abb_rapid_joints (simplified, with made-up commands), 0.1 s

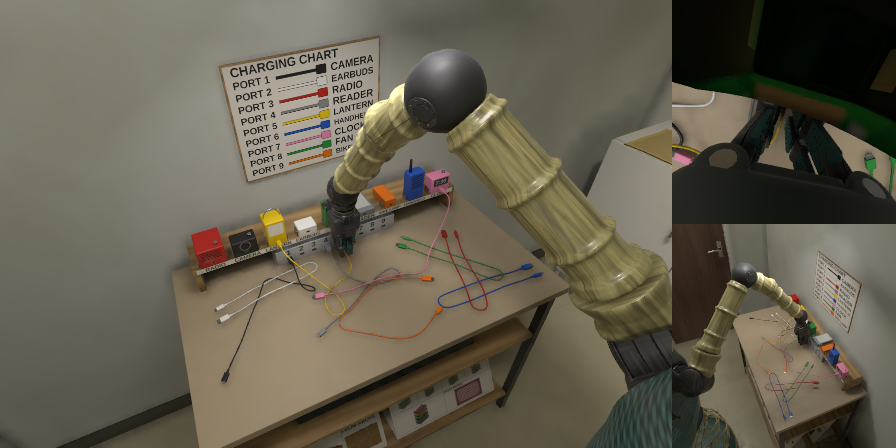R joints 136 14 -34 100 23 -32 3, 663 -631 33, 6 -9 -99, -82 -57 0, 15. Torso joints 477. Base. Camera 477 211 852, 18 -74 -64, -98 -19 -5
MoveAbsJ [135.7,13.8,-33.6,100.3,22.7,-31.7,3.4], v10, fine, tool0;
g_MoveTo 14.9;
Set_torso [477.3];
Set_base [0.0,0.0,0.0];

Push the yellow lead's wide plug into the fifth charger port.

MoveAbsJ [135.7,13.7,-33.6,100.3,22.7,-31.8,3.4], v10, fine, tool0;
g_MoveTo 30.1;
Set_base [0.1,0.0,0.0];
